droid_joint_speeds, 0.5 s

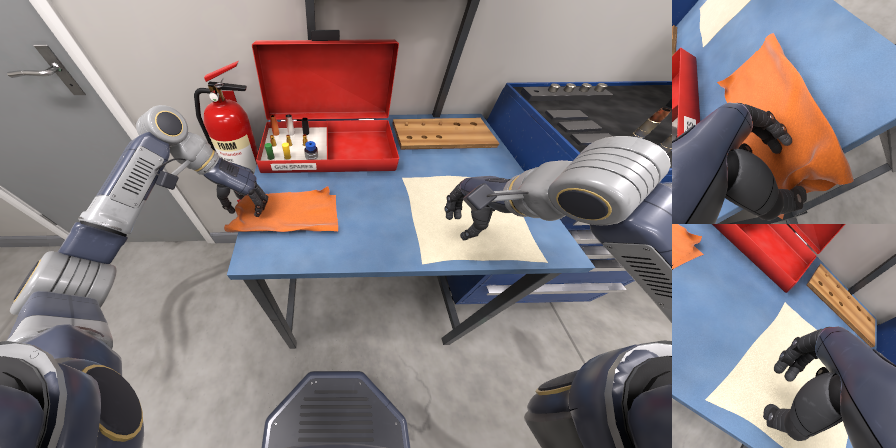R joints 73 76 -64 127 69 -91 39, 405 -243 960, -1 0 -100, 99 12 -1, 35, tips 15 22 124, 24 72 125, 6 72 126, -10 40 66, -21 39 59. L joints 44 67 -59 71 86 -97 -66, 522 230 868, -1 10 -99, -4 99 10, 47, tips 15 -16 124, 24 -78 125, 6 -77 125, -10 -40 66, -21 -39 59. Torso joints 486. Base. Head 0 52. Camera 108 -1 1340, 61 0 -79, 0 -100 0

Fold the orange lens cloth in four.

[0.00, 0.00, 0.00, 0.00, 0.00, 0.00, 0.00, 0.64, 0.000, 0.000, 0.000, 0.000, 0.000, 0.000, 0.000, 0.000, 0.000, 0.000, 0.000, 0.000, 0.000, 0.000, 0.000, 0.03, -0.01, 0.00, 0.03, 0.00, -0.02, 0.00, 0.52, 0.000, 0.000, 0.000, 0.000, 0.000, 0.000, 0.000, -0.002, 0.000, 0.000, 0.000, 0.000, 0.000, 0.000, 0.000, 0.000, 0.000, 0.000, 0.000, 0.00, 0.00]
